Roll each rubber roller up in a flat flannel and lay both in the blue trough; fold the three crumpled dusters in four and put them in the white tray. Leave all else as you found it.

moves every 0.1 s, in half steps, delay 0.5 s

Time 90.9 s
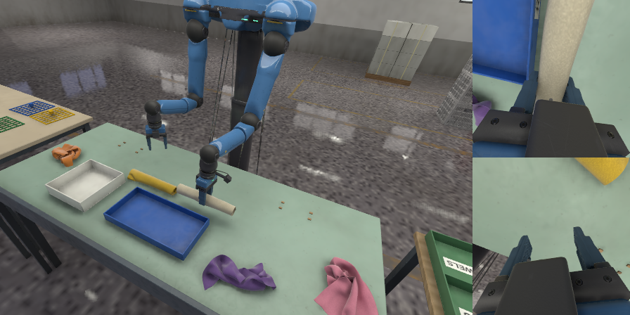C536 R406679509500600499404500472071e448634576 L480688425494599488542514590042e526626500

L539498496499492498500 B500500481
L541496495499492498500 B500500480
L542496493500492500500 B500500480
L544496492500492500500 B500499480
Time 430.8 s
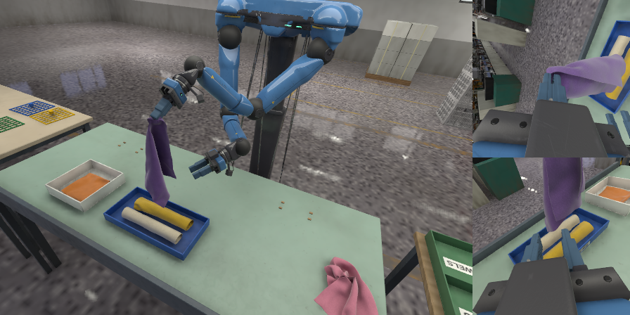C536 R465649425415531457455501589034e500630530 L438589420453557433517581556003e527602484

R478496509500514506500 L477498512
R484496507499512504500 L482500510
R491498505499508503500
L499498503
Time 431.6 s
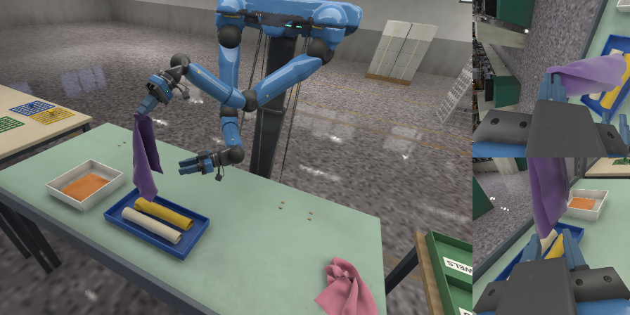C536 R453648430405524482481500598037e499626519 L426589426452557433517581556003e520594488

hold
hold
hold
hold
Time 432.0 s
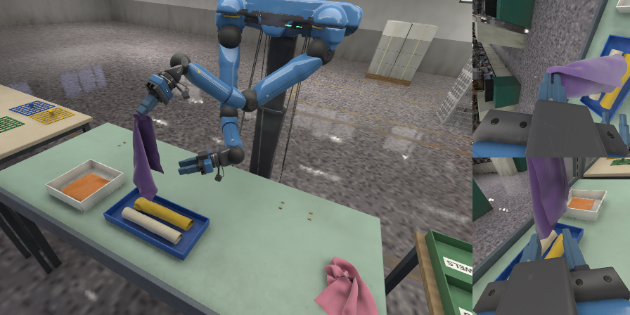C536 R453648430404524483483500598037e499626519 L425589426452556433517581556003e520594488

hold
hold
hold
hold
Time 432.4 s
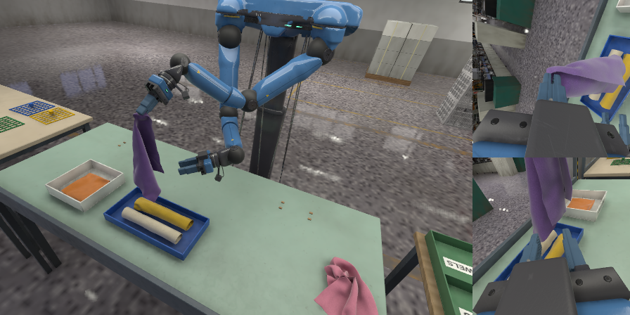C536 R453648430404524483483500598037e499626519 L425589426452556433517581556003e520594488

hold
hold
hold
hold
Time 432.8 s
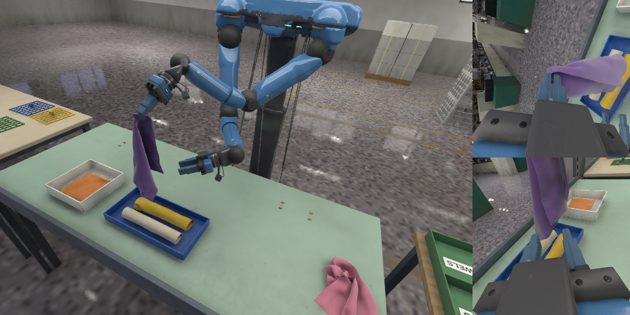C536 R453648430404524483483500598037e499626519 L425589426452556433517581556003e520594488

hold
hold
hold
hold
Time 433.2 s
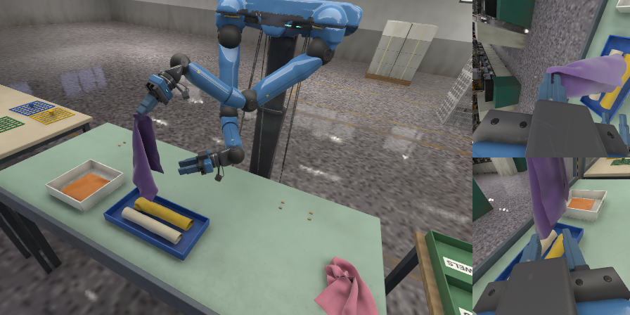C536 R453648430404524483483500598037e499626519 L425589426452556433517581556003e520594488

hold
hold
hold
hold
hold
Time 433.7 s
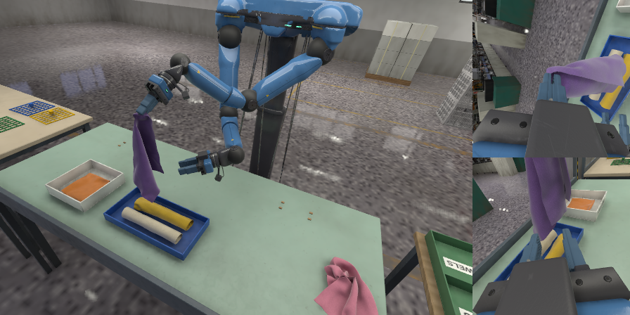C536 R453648430404524483483500598037e499626519 L425589426452556433517581556003e520594488

hold
hold
hold
R489502499501502502500
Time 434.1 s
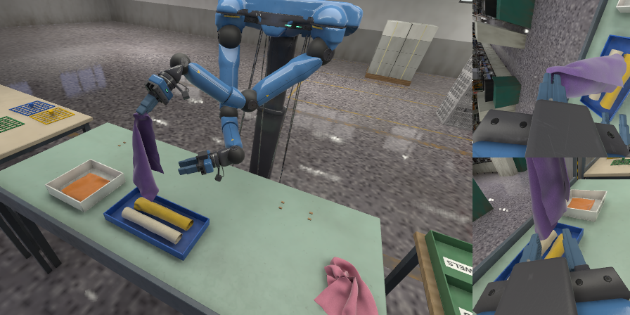C536 R453648430404524483483500598037e499626519 L425589426452556433517581556003e520594488

R475504495499506503500
R467504494499508503500
R465506495499510504500
R465506495500508506500
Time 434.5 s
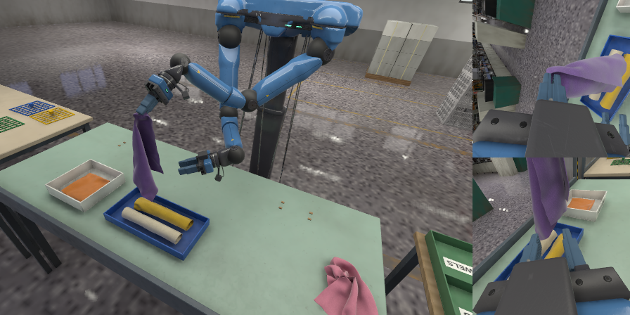C536 R453648430404524483483500598037e499626519 L425589426452556433517581556003e520594488

R465504495499506504500
R467504496499504504500
R470504497499502504497
R472504499499502503497
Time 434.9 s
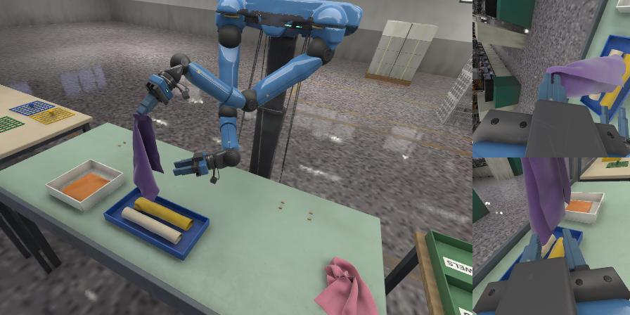C536 R449649429403522487486500599037e498625516 L425589426452556433517581556003e520594488

R472502499501502502500
R477502499501500502500
R483502499501500502500
R490502501
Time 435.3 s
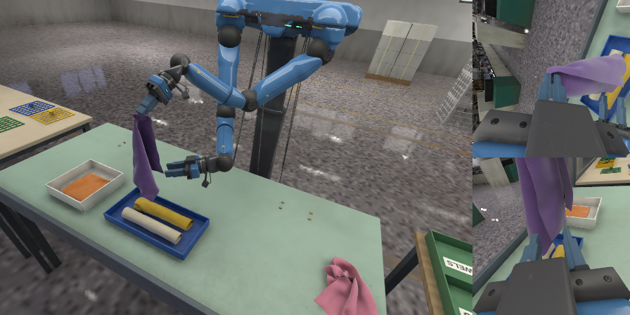C536 R440650428402518492492500600037e496622511 L425589426452556433517581556003e520594488

hold
hold
hold
hold
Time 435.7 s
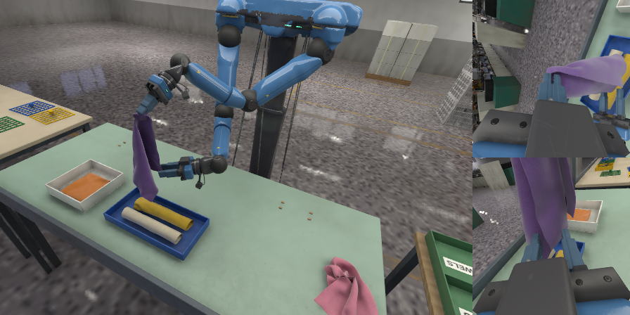C536 R434651427402516493493500600034e493621509 L425589426452556433517581556003e520594488

hold
R498500501500500500483
R498498501500500500466
R496498499
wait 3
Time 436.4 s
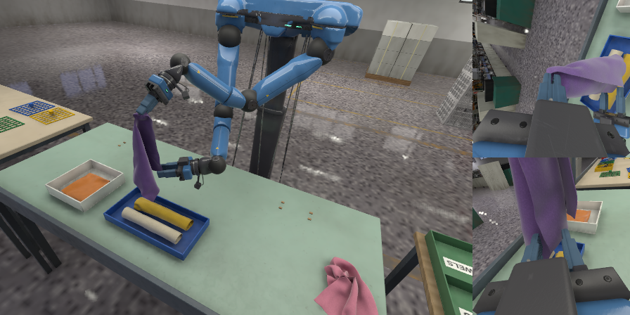C536 R433651427402516493493500600034e493621509 L425589426452556433517581556003e520594488

hold
hold
hold
hold
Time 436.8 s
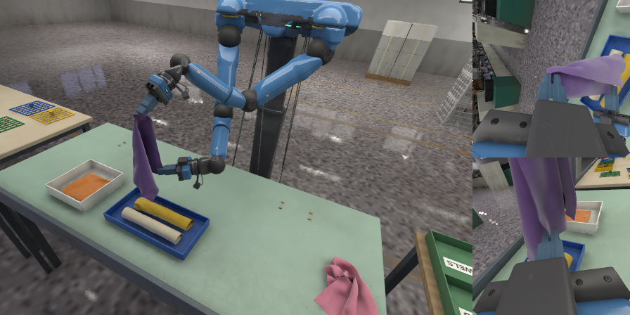C536 R432651427402516493493500600002e493621509 L425589426452556433517581556003e520594488

hold
hold
hold
hold
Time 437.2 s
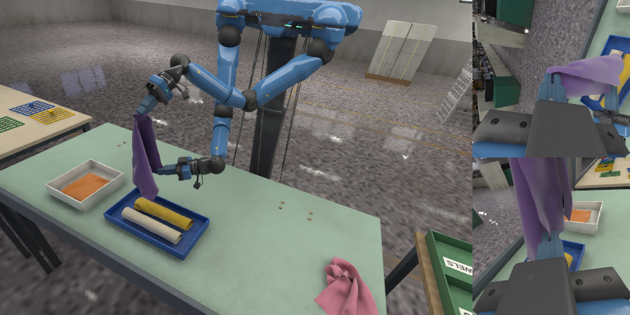C536 R433651427402516493493500600002e493621509 L425589426452556433517581556003e520594488

hold
hold
hold
R500494506503494497500 L520498498
R501490510506488494500 L542498495
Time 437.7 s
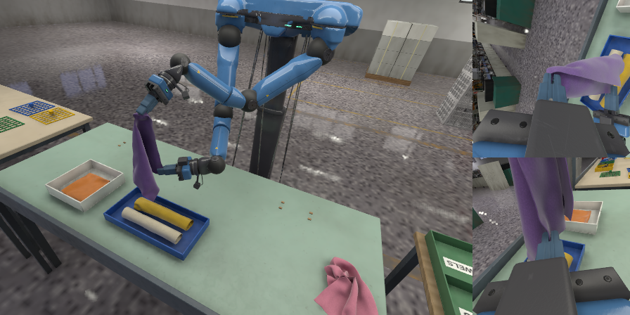C536 R433651427402516493493500600002e493621509 L425589426452556433517581556003e520594488

R503486516508482491500 L554500493
R503482516508480491500 L561498493
R503480516510478492500 L565498492
R503480516513478494500 L564500490
R505482515513478494500 L562502490
R506482513513478494500 L558500492
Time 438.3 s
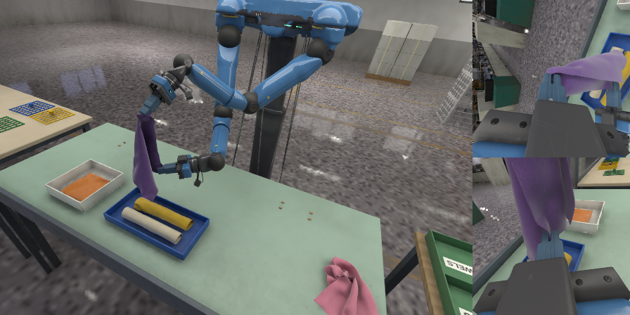C536 R432650428402518490490498599002e493624513 L428589426452556433518581556003e523597487

R508482510513478494500 L554500493
R509482510515478493500 L552502492
R509482510515476493500 L550504492
R511480509513476494500 L549504495
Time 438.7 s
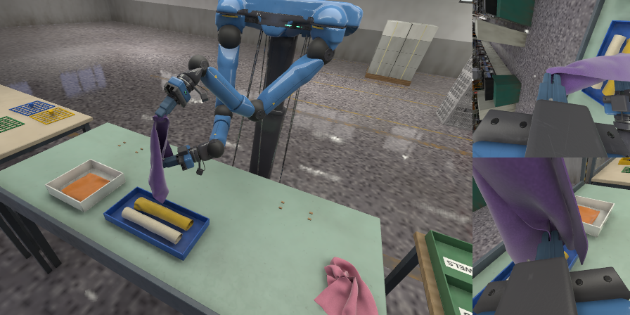C536 R433646432407527475472491596002e492629526 L443589424452556433517581556003e530605486

R511480507513474496500 L547506495
R511480507513474496500 L546510493501500497500
R513480506513474496500 L546512493
R513478506511472496500 L544512494502500499500
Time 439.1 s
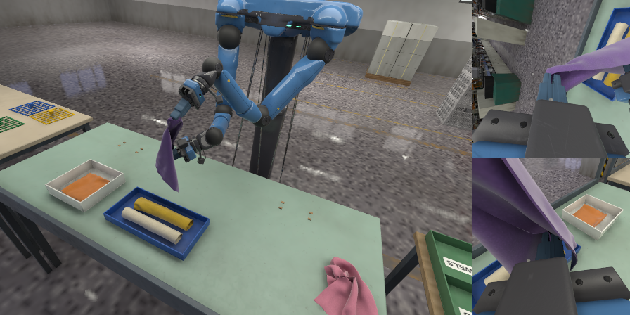C536 R435642434414535463455483588002e492632535 L456590422452556433517581556003e537611486

R513478506510472499500 L544512494502500499500
R515478506511472501500 L544512494501500497500
R515480506511472503500 L543514497501500497500
R515478506509472503500 L541516497504500499500
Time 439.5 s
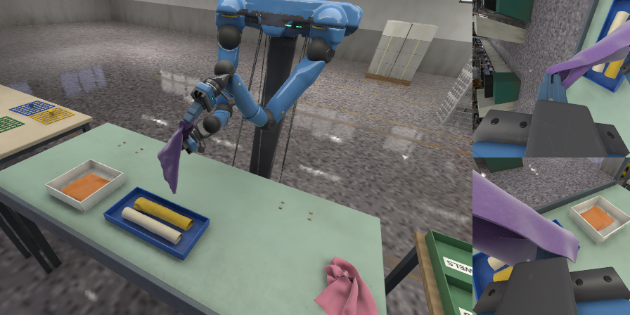C536 R437638436423542452440478577002e492633541 L465591421452557433518581556003e543616486

R512478505508472506500 L539514496
R513480506509472508500 L541514495
R513482506511474507500 L539514496501500497500
R513482506511476509500 L539514496
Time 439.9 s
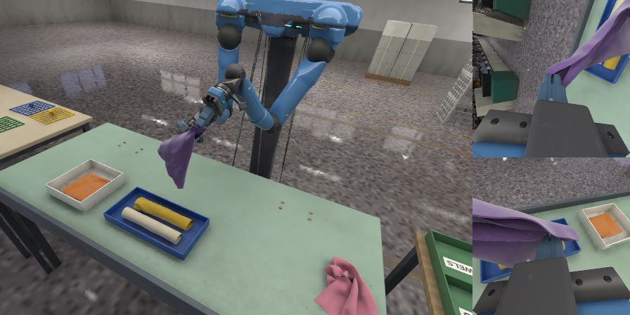C536 R441633437436548440424472558002e492634546 L476594419453558434519580557003e549620486

R513482506510478511500 L539514496502500499500
R515484506511478513500 L537514496504500499500
R516484505511476515500 L537514498
R517482507514476517500 L539516498502500499500
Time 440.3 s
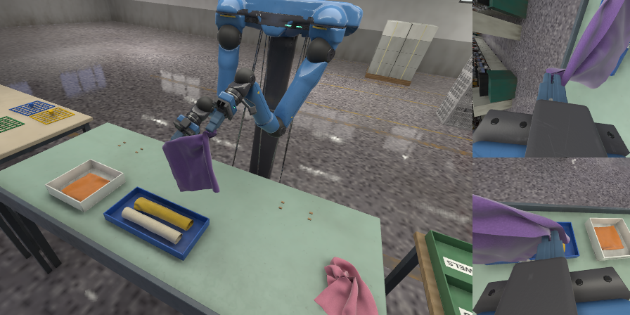C536 R444628439448551431414465538002e492634548 L485597418453559435519579558003e556623486

R519484506514476517500 L539518498503500501500
R519484506514476517500 L539518496503500501500
R518484505514476518500 L541520495504502499500
R518484505513478519500 L539520496504502499500
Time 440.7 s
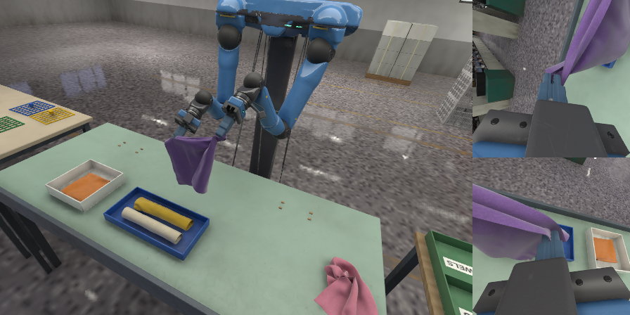C536 R446625440456552427412457522002e492634549 L493600418453561436520578559003e562626487

R518486505512478517500 L537518496503500501500
R516486505512478517500 L537518496502500499500
R516486505512480517500 L535518497502500499500
R515488506511482515500 L535518497502500499500
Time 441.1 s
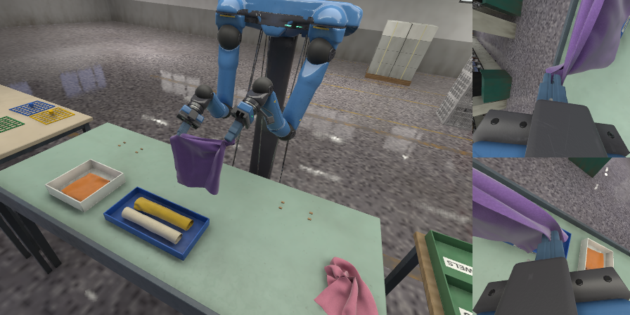C536 R452621441465555424418443497002e492634548 L501605418452562438519577561003e568629490

R512488505509484514500 L532516496502500499500
R510490505506486513500 L530514495502500499500
R506490504506488513500 L528512495
R500492506506492511500 L525510494501498497500
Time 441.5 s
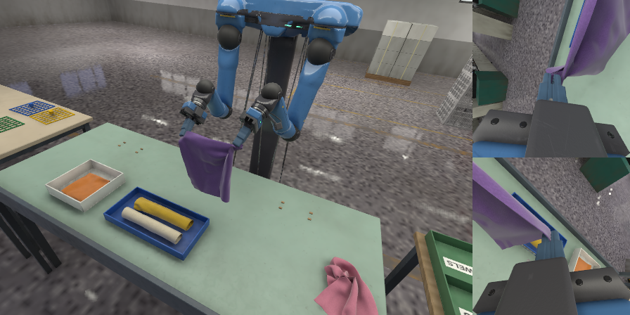C536 R456618441471557423427435479002e491634546 L508609417450563440519575563003e575631492

R496494506504498505500 L519506494
R490496503501502502500
hold
hold
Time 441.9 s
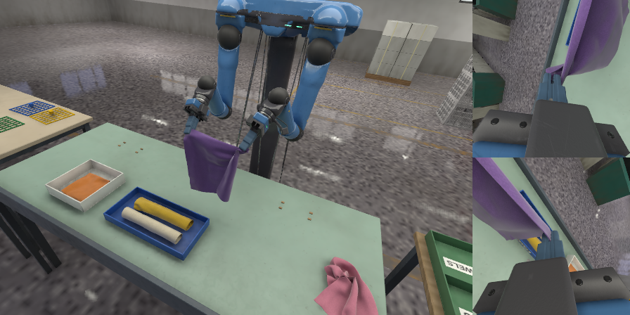C536 R462615442477560423441429462002e491634544 L514612417447563443519574565003e579632495

hold
hold
hold
hold
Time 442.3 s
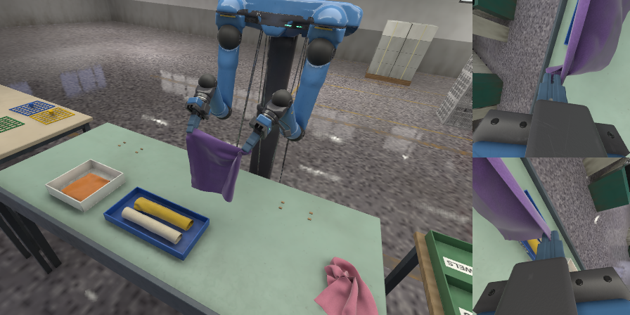C536 R463614442479561423447427457002e491633543 L516614417447563444518573566003e581632496

hold
hold
hold
hold
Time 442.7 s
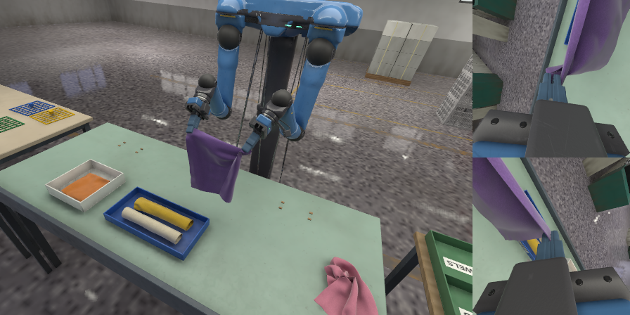C536 R463614442479560423447427457002e491633543 L516614417447563444518573566003e581632496

hold
hold
hold
hold
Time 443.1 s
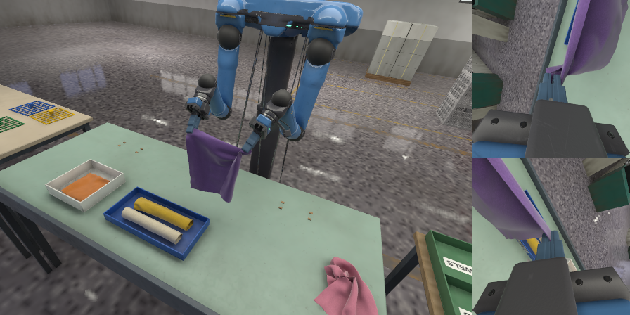C536 R463614442479560423447427457002e491633543 L516614417447563444518573566003e581632496

hold
hold
hold
hold
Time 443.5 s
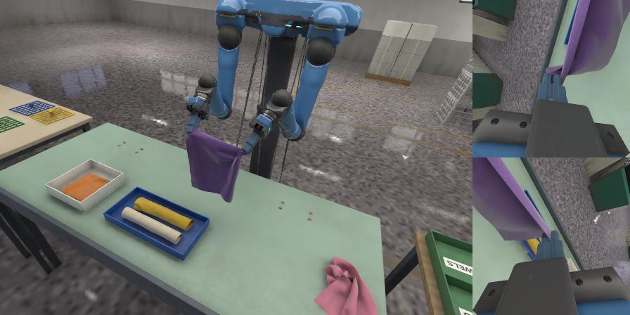C536 R463614442479560423447427457002e491633543 L516614417447563444518573566003e581632496

hold
hold
hold
hold
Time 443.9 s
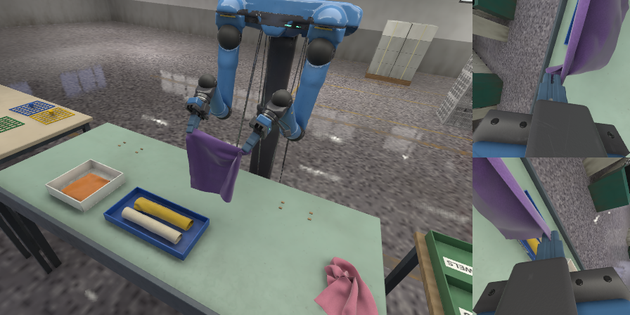C536 R463614442479560423447427457002e491633543 L516614417447563444518573566003e581632496

hold
hold
hold
hold
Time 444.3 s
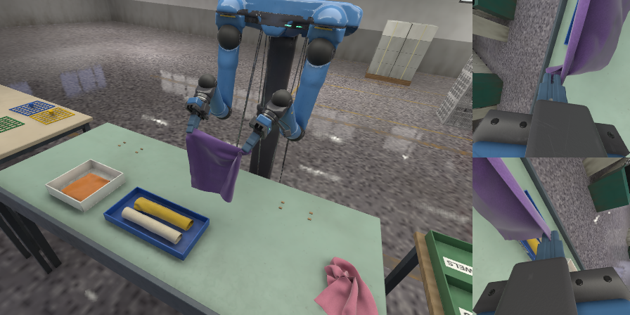C536 R463614442479560423447427457002e491633543 L516614417447563444518573566003e581632496

R489498506501502502500 L507502496504492501500
R491498505502502506500 L504502499509484508500
R492500502502500508500 L502502499512480511500
R494500502502498506500 L500502500515478514500
R496498501502498506500 L498500501518478515500
R498498501502498506500 L498500501518478517500
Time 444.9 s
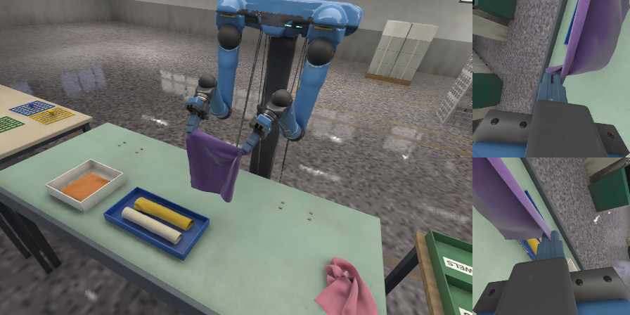C536 R463614442479560423447427457002e491633543 L516614417447563444518573566003e581632496

R498500501502498506500 L500500500516478518500
R498500501501498504500 L500500500516476518500
R500500500501498504500 L500500500519476519500
R501500502501498504500 L501500502519478519500
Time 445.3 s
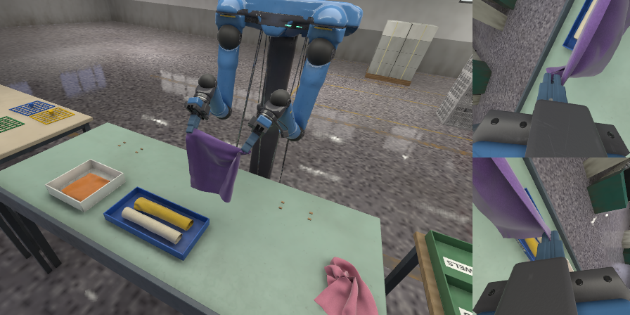C536 R463614442479561423451425454002e491633543 L515614418448564443500566575003e581632496

R501502502503498503500 L503500501519478519500
R501502502503498503500 L503502501519476519500
R501502502503498503500 L501502502519476519500
R503502501503498503500 L501502502519476519500
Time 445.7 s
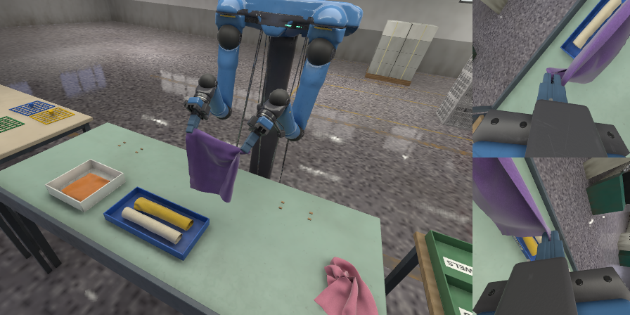C536 R463614442478561424455424453002e491633543 L515614418449564443478554581003e580632496

R503502501503496503500 L503502501519476521500
R501502504503496503500 L503502503519474521500
R501502504503498503500 L503502503519474519500
R501502504503498503500 L503502503519476519500
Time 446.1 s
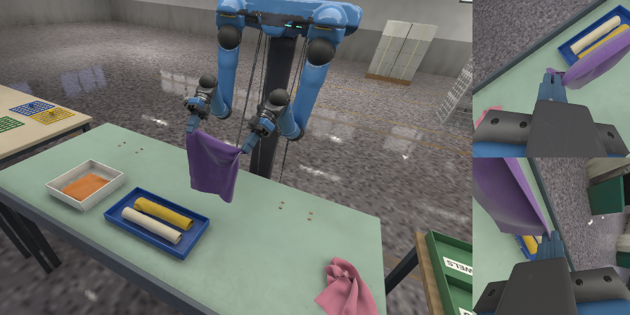C536 R463614442478562424458424450002e491633543 L515615418450565443456537582003e580632496

R501502504503498503500 L501502502519476519500
R501502502505498503500 L503502501519474519500
R501502502 L503502503519474519500
R501502504503500501500 L503502503519476519500
